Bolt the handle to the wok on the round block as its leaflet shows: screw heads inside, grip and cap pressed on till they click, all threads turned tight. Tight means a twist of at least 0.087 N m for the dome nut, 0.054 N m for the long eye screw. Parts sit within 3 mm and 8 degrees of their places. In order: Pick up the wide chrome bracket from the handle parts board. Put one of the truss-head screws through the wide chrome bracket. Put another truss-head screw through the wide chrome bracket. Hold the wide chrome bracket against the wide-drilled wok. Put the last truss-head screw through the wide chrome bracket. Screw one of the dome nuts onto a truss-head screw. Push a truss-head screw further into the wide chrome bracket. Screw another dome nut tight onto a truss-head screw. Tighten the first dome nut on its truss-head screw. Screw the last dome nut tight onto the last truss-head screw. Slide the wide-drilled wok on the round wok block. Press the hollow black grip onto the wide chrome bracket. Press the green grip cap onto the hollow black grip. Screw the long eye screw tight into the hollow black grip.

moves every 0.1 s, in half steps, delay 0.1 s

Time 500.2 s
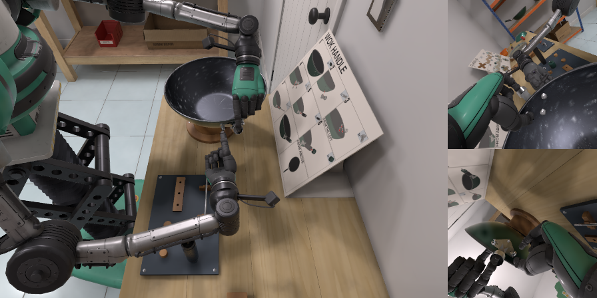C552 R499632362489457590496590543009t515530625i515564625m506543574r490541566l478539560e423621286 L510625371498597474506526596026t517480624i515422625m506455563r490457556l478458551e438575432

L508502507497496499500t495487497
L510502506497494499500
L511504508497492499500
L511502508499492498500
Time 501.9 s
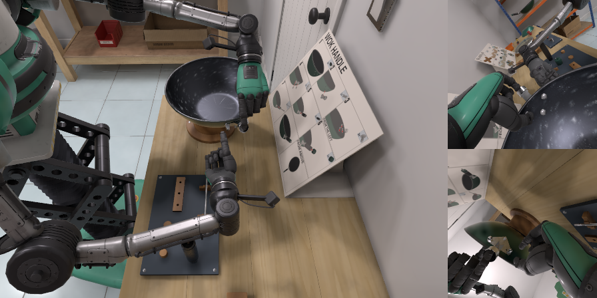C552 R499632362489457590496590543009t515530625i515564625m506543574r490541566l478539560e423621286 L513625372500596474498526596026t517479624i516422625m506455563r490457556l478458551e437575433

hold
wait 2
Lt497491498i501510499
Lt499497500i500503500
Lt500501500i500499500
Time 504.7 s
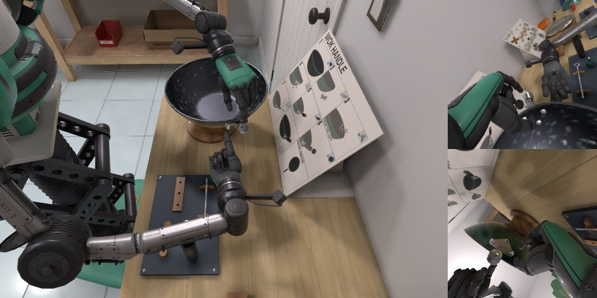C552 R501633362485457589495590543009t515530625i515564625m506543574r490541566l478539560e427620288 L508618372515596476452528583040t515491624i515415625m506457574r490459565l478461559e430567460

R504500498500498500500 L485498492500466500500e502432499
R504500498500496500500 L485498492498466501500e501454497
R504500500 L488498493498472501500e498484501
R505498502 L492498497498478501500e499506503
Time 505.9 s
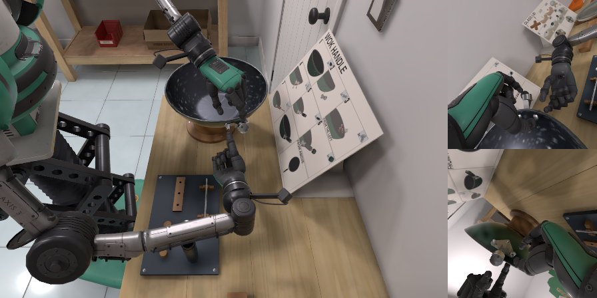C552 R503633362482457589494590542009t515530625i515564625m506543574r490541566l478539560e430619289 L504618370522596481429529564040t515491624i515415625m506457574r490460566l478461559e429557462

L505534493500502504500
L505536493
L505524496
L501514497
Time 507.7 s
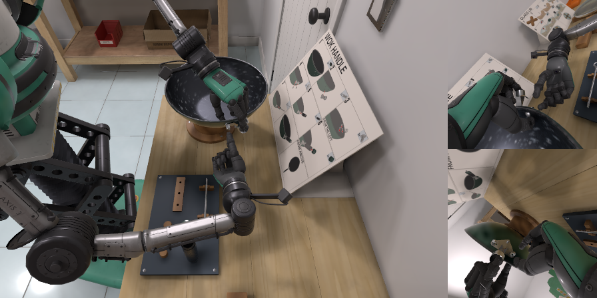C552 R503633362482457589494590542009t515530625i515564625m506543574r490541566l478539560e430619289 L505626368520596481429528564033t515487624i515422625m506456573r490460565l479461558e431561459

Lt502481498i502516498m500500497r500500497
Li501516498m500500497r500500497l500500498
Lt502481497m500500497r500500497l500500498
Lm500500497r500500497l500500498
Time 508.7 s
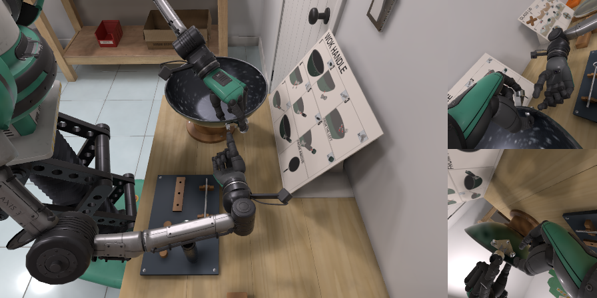C552 R503633362482457589494590542009t515530625i515564625m506543574r490541566l478539560e430619289 L505626368520596481429527565031t515486624i515424625m506456563r490459557l478458551e431560459

hold
Lr500499499
Lr500498499
hold
hold
hold
hold
hold
hold
hold
hold
hold
hold
hold
hold
hold
hold
hold
Li501515498
hold
hold
hold
Lt503481497
hold
hold
hold
hold
hold
hold
hold
hold
hold
hold
hold
L501500502
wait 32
R499496512500502500500t501502500
R497492521t501506499i500496499m500500499l501500499
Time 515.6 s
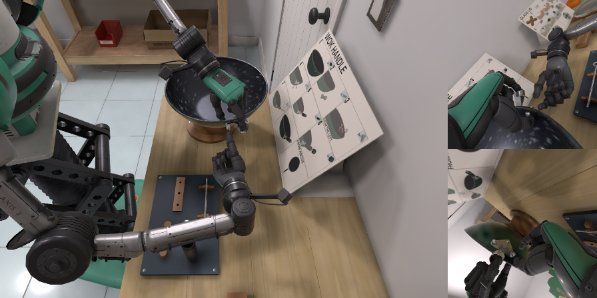C552 R503633362482457589494590542009t515530625i515564625m506543574r490541566l478539560e430619289 L505626368520596481429527565032t515486624i515424625m506455563r490457556l478458551e431560459

R495492522500502500500t500501500i500499500m500501500l501500500
R496494515t500503499i500497499m500500499l500500499
R497494512t500498500i500501500m500500501l500501500
R499494512
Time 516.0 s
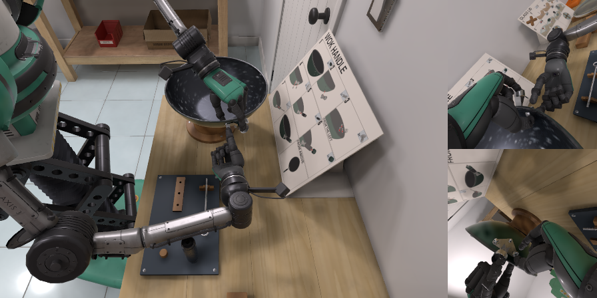C552 R502632366483457589494590542005t515533624i516562625m506544574r490541566l479539560e429620290 L505626368520596481429527565032t515486624i515424625m506455563r490457556l478458551e431560459

R498494510i500501501
R499496507
Rl500499500
hold
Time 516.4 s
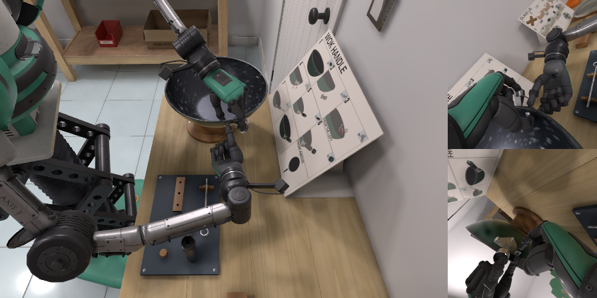C552 R502631368483457589494590542007t515532624i516563625m506544575r490541566l479540559e429620290 L505626368520596481429527565032t515486624i515424625m506455563r490457556l478458551e431560459

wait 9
Rt500503500i500496500
Rt500504500i500495500
Ri500495500
Rt500504500i501495500
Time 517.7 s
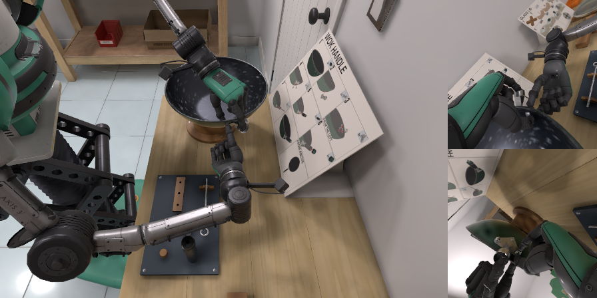C552 R502631368483457589494590542002t515534624i516559626m506544575r490541566l478539559e429620290 L505626368520596481429527565032t515486624i515424625m506455563r490457556l478458551e431560459

Rt500502500i501497499m500500499
Rt500506498i501493497m500500498r500500498l501501498 Lt502481497
Rt501508497i501490496m500500497r500500497
Rt501508497m500500497l501501497
Rt501509497i502490497m500500497r500500497
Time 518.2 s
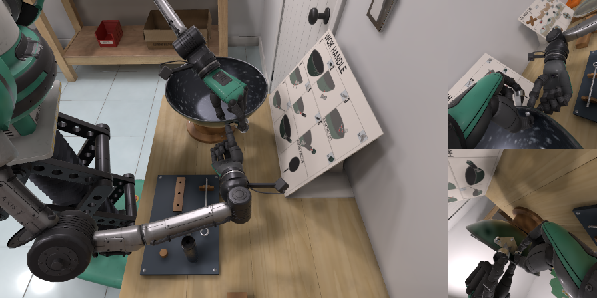C552 R502631368483457589494590542000t515535624i516557625m506544573r490541564l479540558e429620290 L505626369520596481429527565032t515486624i515424625m506455563r490457556l478458551e431560459

Rt501508498m500500497r500500497l500500498
Rt501505499i501494499m500500497l500500498
Rm500500497r500500497l500500498
Rm500500497r500501498l500501498
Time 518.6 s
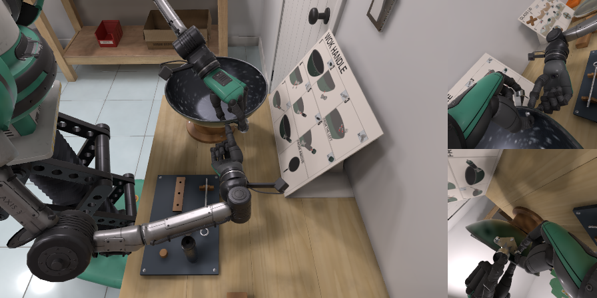C552 R502631368483457589494590542000t515535624i516557626m506544569r490540561l479540555e429620290 L505626369520596481429527565032t515486624i515424625m506455563r490457556l478458551e431560459

Rm500500497
hold
hold
hold
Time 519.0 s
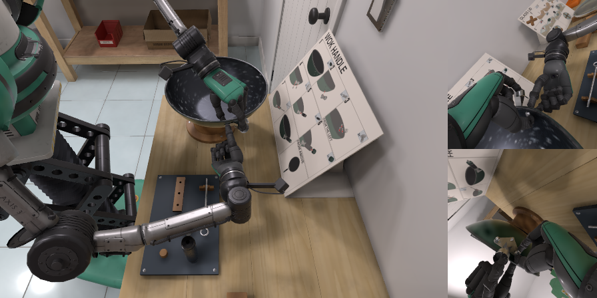C552 R502631368483457589494590542000t515536624i516557626m506544566r490541559l478541554e429620290 L505626369520596481429527565032t515486624i515424625m506455563r490457556l478458551e431560459

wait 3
Rt501510497i501490497m500500501r500500501l500500501
Rt500498500i500502500m500500502r500500502
Rt499495500i501505500m500500503r500500503l500500502
Rt496496500i504504500m500500503l500499502
Rt492499500i507501500r500499502l501499502
Rt490504500i510497500m500500502r500499502l501500502
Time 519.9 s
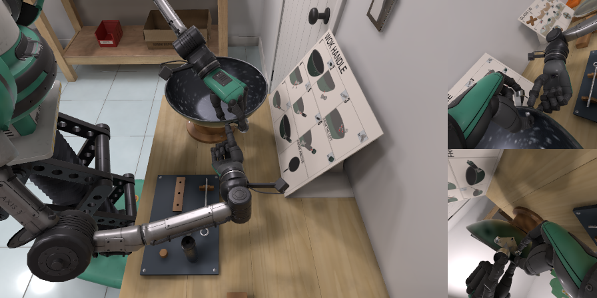C552 R502631368483457589494590542006t513532624i518561626m506544569r490541562l478540556e430620290 L505626369520596481429527565032t515486624i515424625m506455563r490457556l478458551e431560459

Rt491505500i508495500m500500502
Rt498507500i502493499r500500502
Rt506510499i496489498l500500501
Rt511513498i494486496m500500501
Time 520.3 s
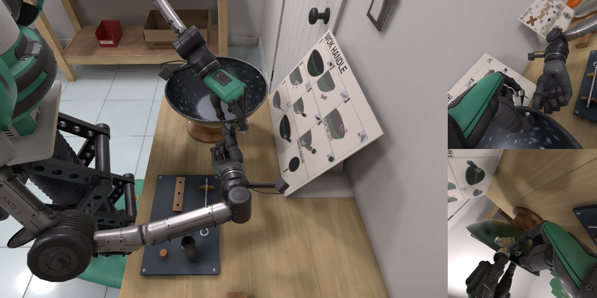C552 R502631368483457589494590542000t504538624i526555626m506544571r490540564l479541557e430620290 L505626369520596481429527565032t515486624i515424625m506455563r490457556l478458551e431560459

Rt512508499i496490497
Rm500500501l500500501
Rt510507498i496491496
Rt510508497r500500501
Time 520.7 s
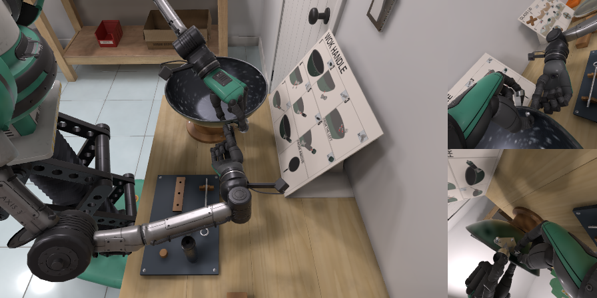C552 R502631368483457589494590542000t509540625i523554626m506544572r490540565l479540559e429620290 L505626369520596481429527565032t515486624i515424625m506455563r490457556l478458551e431560459

Rt510509496i496490495
Rm500500501
Rt509512495i498488495
hold
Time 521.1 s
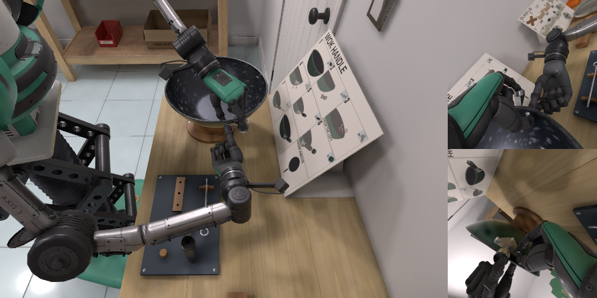C552 R502631368483457589494590542000t512537624i519556626m506544573r490540565l479540559e429620290 L505626369520596481429527565032t515486624i515424625m506455563r490457556l478458551e431560459

Rt508513495
Rt503498500i498501500
Rt502496500i498504500
Rt502494500i499506500
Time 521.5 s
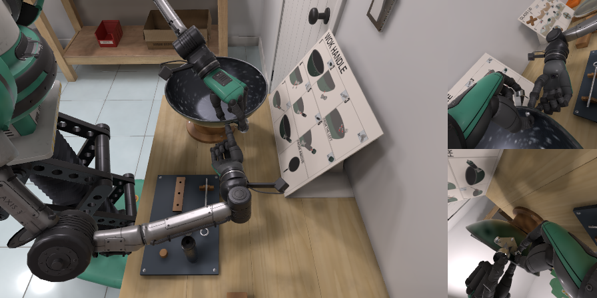C552 R502631368483457589494590542000t515535624i516557626m506544573r490540565l479540559e429620290 L505626369520596481429527565032t515486624i515424625m506455563r490457556l478458551e431560459

Rt499496500i502504500
Rt494499500i506502500
Rt489503500i509497500
Rt489506500i510495500
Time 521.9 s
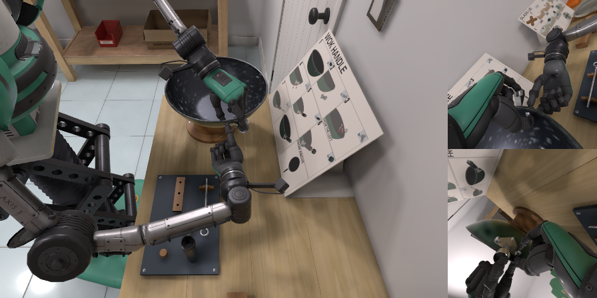C552 R502631368483457589494590542006t510532624i521561626m506544573r490540565l479540559e429620290 L505626369520596481429527565032t515486624i515424625m506455563r490457556l478458551e431560459

Rt494507500i505494500
Rt503509499i499491498
Rt509512498i494487496
Rt511512498i494487496
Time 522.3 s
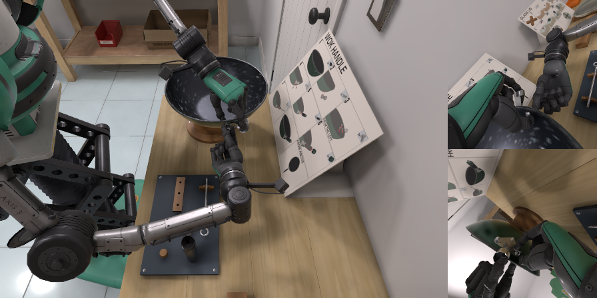C552 R502631368483457589494590542000t507541624i525553625m506544573r490540565l479540559e429620290 L505626369520596481429527565032t515486624i515424625m506455563r490457556l478458551e431560459

Rt510506499i496492497
Ri497492497
Rt510507498
Rt510509497i497490496
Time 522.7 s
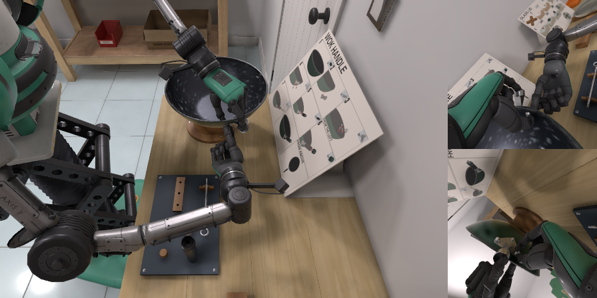C552 R502631368483457589494590542000t510539625i522555626m506544573r490540565l479540559e429620290 L505626369520596481429527565032t515486624i515424625m506455563r490457556l478458551e431560459

Rt509510496i497489495
Rt509511495
Ri498487495
Rt508513495
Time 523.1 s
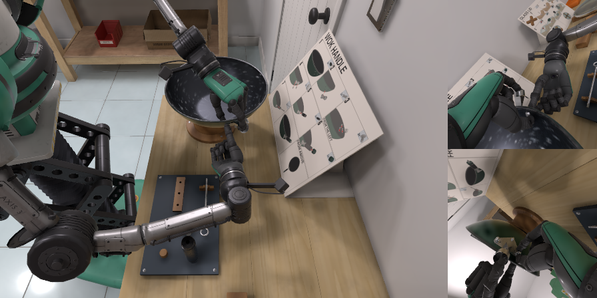C552 R502631368483457589494590542000t513537624i517556626m506544573r490540565l479540559e429620290 L505626369520596481429527565032t515486624i515424625m506455563r490457556l478458551e431560459

hold
Rt502497500i500503500
Rt500494500i499506500
Ri500505500
